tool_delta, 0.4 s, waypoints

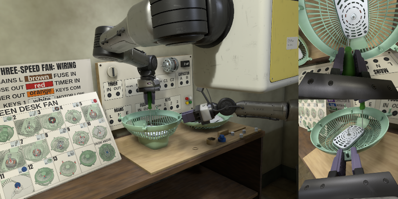R 137 298 1027, -95 26 19, 20 0 98, 16. L -14 238 1119, 0 100 0, -99 0 -15, 21. Base. Camera 431, -1 20 98, 100 6 0

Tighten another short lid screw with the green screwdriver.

R500500500500500500493 L500501491500500448492
